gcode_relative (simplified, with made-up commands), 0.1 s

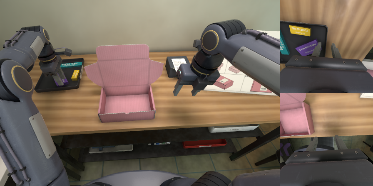R 368 -187 172, 14 9 -99, 2 -100 -9, 60. L 564 359 76, 0 0 -100, -100 -9 0, 35. Base. Camera 50 -4 540, 66 -4 -75, -5 -100 0

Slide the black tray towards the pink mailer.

T2 G91 G1 X-1.0 Y2.2 Z-7.6
